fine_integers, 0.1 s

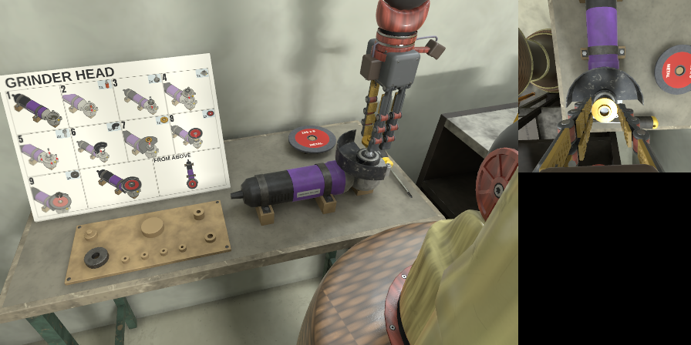R 424 -180 952, 0 -1 -100, 99 -16 0, 40. Camera -31 256 1345, 71 -29 -64, -39 -92 -2
42372,-17997,95173,23858,20349,-15,3997

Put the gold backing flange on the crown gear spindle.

42388,-17967,94584,23859,20352,-9,3117
